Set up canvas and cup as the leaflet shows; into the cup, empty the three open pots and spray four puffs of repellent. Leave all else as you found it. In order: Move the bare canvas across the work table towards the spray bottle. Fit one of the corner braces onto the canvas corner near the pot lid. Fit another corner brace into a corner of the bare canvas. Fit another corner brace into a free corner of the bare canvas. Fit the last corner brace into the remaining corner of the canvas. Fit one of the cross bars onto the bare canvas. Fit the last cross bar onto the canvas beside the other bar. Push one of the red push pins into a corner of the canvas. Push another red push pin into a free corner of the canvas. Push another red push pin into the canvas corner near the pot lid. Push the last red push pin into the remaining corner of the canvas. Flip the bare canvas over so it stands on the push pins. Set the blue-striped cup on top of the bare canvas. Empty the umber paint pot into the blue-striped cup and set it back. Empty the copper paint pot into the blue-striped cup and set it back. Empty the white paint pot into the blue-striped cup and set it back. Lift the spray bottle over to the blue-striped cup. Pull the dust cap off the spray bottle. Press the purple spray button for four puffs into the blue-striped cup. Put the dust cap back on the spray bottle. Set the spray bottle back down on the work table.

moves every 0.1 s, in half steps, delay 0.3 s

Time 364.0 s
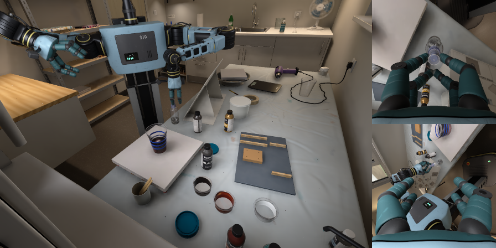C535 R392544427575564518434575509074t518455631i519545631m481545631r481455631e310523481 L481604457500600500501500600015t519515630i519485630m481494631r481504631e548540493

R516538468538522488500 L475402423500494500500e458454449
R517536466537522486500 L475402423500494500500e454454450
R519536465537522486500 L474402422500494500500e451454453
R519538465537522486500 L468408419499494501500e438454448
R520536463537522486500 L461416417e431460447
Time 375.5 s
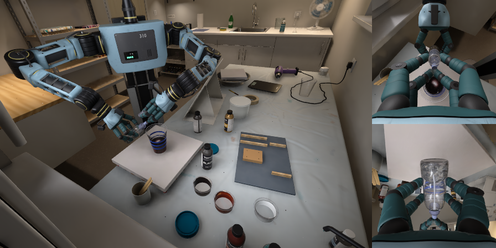C535 R437612402564577500500500600035t518475630i519527631m481527631r481475630e337541431 L455592401421562501501500600014t519516630i519485630m481494631r481504631e525559473

L469524508
L459532507
L460528505
R504494501 L469522505
Rt500524491i500464483m500464483 L482512507t500487495i500520491m500523487
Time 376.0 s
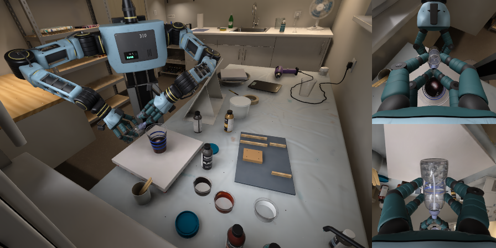C535 R437613402563577500500500600035t519475630i519526631m481526631r481475630e337541431 L452594402421562500501500600014t519516630i519485630m481494631r481504631e525560473

L506494506
L528478506
L531476506
hold
L497502503
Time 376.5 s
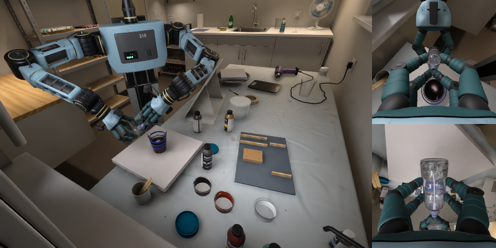C535 R436613402563577500500500600035t519475630i519526631m481526631r481475630e337542431 L451595402422563500501500600014t519516630i519485630m481493631r481502630e523561472

L477516503
L465524501
L463526502
L470520504
L483512505
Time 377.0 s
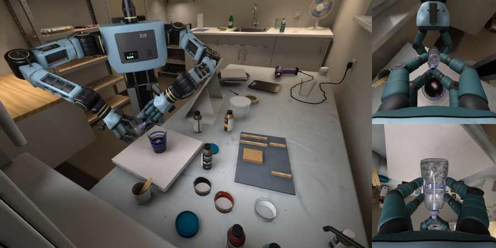C535 R437613402563577500500500600035t519475630i519526631m481526631r481475630e337541431 L452594402421562500501500600014t519516630i519485630m481494631r481504630e525561473

L506494506
L525478506
L530476505
hold
L497502503
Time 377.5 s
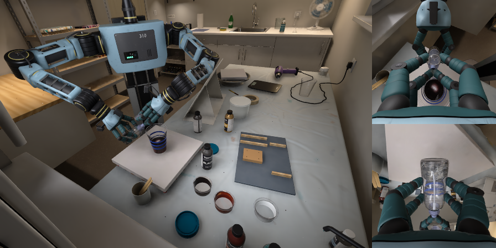C535 R436613402563577500500500600035t519475630i519526631m481526631r481475630e337542431 L451595402422563500500500600014t519516630i519485630m481494630r481504630e523562473

L477516503e489502494
L465526504
L462526504
L470522504
L483512505
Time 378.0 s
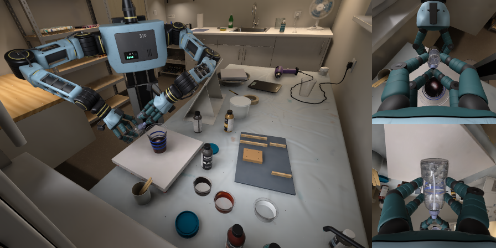C535 R437613402563577500500500600035t519475630i519526631m481526631r481475630e337541431 L452594402421562500501500600014t519516630i519485630m481494631r481504630e525561473

L506494506
L525478506
L530474505
hold
L496502504
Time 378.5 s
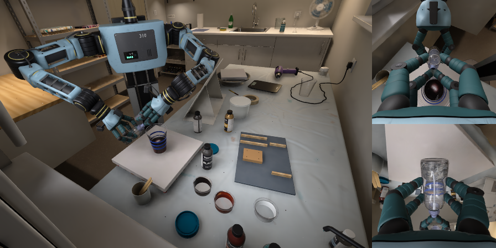C535 R436613402563577500500500600035t519475630i519526631m481526631r481475630e337542431 L451595402422563500500500600014t519516630i519485630m481494630r481504630e524561473

L477516503
L466526502
L465528504
L470522504
L482512507
